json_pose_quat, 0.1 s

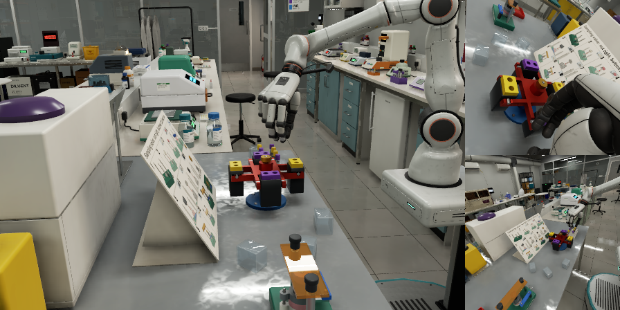R 544 -62 1016, 3 2 -100, 67 74 3, 24, tips 21 44 176, 33 89 178, 9 89 178, -14 57 94, -30 56 84. Base. Camera 839 1198 1374, -10 -94 -31, -99 11 -2
{"arm": {"position": [0.544, -0.062, 1.016], "rotation": [0.012, 0.357, 0.934, 0.014], "gripper": 0.024, "thumb": [0.021, 0.044, 0.176], "index": [0.033, 0.089, 0.178], "middle": [0.009, 0.089, 0.178], "ring": [-0.014, 0.057, 0.094], "little": [-0.030, 0.056, 0.084]}, "base": [0.000, 0.000, 0.000]}

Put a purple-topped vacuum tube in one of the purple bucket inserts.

{"arm": {"position": [0.554, -0.089, 0.990], "rotation": [-0.001, 0.381, 0.924, 0.001], "gripper": 0.025, "thumb": [0.021, 0.043, 0.176], "little": [-0.030, 0.055, 0.085]}}
